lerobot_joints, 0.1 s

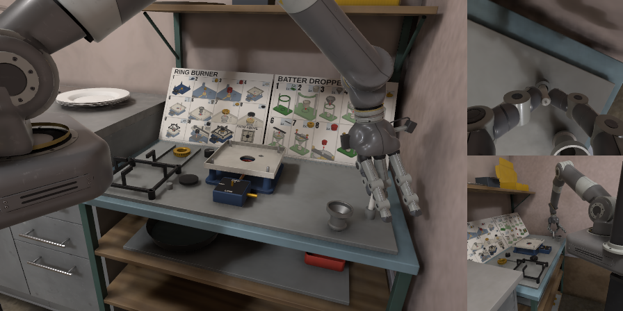R joints 10 50 -18 85 1 40 89, 681 -290 867, 15 -19 -97, -63 -78 6, 5, tips 0 -15 175, 30 115 165, 0 13 178, -30 118 162. Torso joints 769. Base. Camera -9 -561 1231, 61 68 -39, 75 -66 2
{"j1.pos": 10.2, "j2.pos": 50.3, "j3.pos": -18.0, "j4.pos": 85.1, "j5.pos": 1.2, "j6.pos": 40.3, "j7.pos": 88.8, "grip.pos": 3, "thumb_x.pos": 0.0, "thumb_y.pos": -15.3, "thumb_z.pos": 175.0, "index_x.pos": 30.3, "index_y.pos": 114.7, "index_z.pos": 165.5, "middle_x.pos": 0.0, "middle_y.pos": 12.8, "middle_z.pos": 177.6, "ring_x.pos": -30.3, "ring_y.pos": 118.1, "ring_z.pos": 162.3, "t1.pos": 769.4, "forward.pos": 0.0, "left.pos": 0.0, "turn_left.pos": 0.0}

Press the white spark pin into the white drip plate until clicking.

{"j1.pos": 10.0, "j2.pos": 49.5, "j3.pos": -18.2, "j4.pos": 85.2, "j5.pos": 0.9, "j6.pos": 41.0, "j7.pos": 88.5, "grip.pos": 0, "thumb_x.pos": 0.0, "thumb_y.pos": 6.6, "thumb_z.pos": 163.7, "index_x.pos": 30.3, "index_y.pos": 109.7, "index_z.pos": 168.5, "middle_x.pos": 0.0, "middle_y.pos": -23.0, "middle_z.pos": 157.8, "ring_x.pos": -30.3, "ring_y.pos": 110.1, "ring_z.pos": 168.3, "t1.pos": 769.5, "forward.pos": 0.0, "left.pos": 0.0, "turn_left.pos": 0.0}
